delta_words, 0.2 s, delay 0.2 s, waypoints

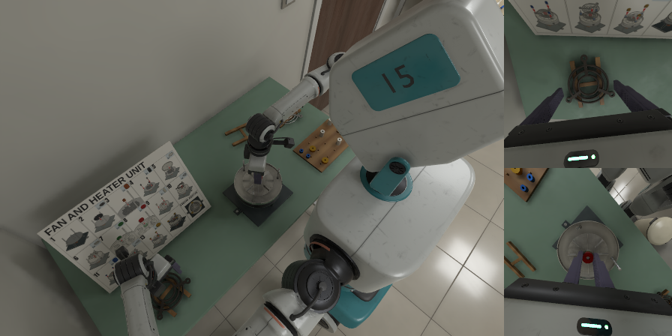R 21 860 489, 0 100 -1, -16 0 -99, 25. L -272 938 142, 0 100 0, 58 0 82, 125. Camera 1809, 0 85 52, 100 0 0

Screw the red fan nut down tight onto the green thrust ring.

R left 1 up 1 cw 52 close 25 L up 1 cw 1
